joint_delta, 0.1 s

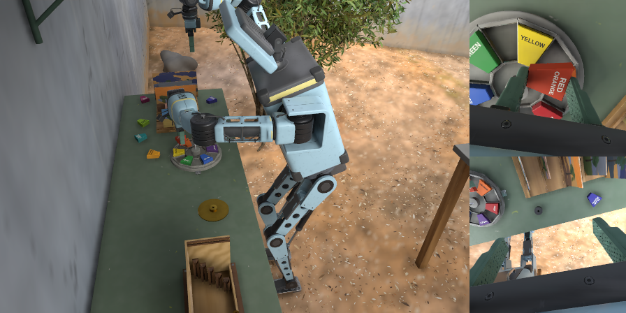R joints 10 134 33 96 135 -97 27, 406 -360 406, 0 0 -100, 0 -100 0, 110. L joints 110 -2 -94 74 -91 86 -93, 485 -81 80, 0 -1 -100, 18 -98 1, 49. Torso joints 445. Base. Camera 400 1376 1071, -8 -79 -61, -99 11 -1

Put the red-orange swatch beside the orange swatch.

L495459498528498500499489 B500500500
